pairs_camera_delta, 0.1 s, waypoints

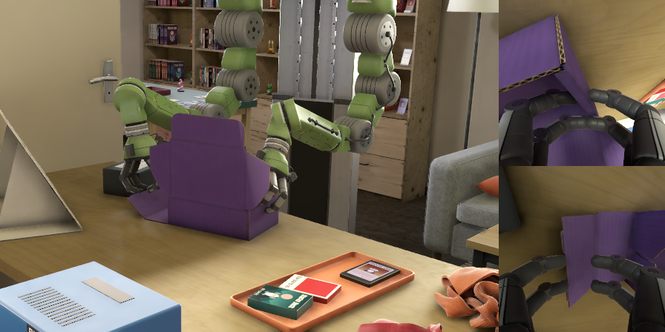R -259 68 1701, 17 98 12, 86 -9 -49, 28, tips 19 -26 131, 18 19 130, -18 19 130, -18 -26 131. L 18 104 1541, -29 90 -33, 68 -5 -73, 8, tips 19 14 132, 18 -10 125, -18 2 127, -18 13 127. Base. Camera 1283, 2 -97 -24

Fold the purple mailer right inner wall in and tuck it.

R: position x=+25 y=+0 z=-7 rotation rx=-0.3 ry=+0.7 rz=-1.6 grip=-13 thumb thumb_x=+0 thumb_y=+8 thumb_z=-2 index index_x=+0 index_y=-5 index_z=-2 middle middle_x=+0 middle_y=-5 middle_z=-2 ring ring_x=+0 ring_y=+8 ring_z=-3 | L: position x=-3 y=+11 z=+5 rotation rx=+1.7 ry=+0.2 rz=-0.3 grip=-8 thumb thumb_x=+0 thumb_y=-17 thumb_z=-12 index index_x=+0 index_y=+12 index_z=-7 middle middle_x=+0 middle_y=+15 middle_z=-11 ring ring_x=+0 ring_y=-19 ring_z=-9 | base forward=+1 left=+0 turn_left=+0.1
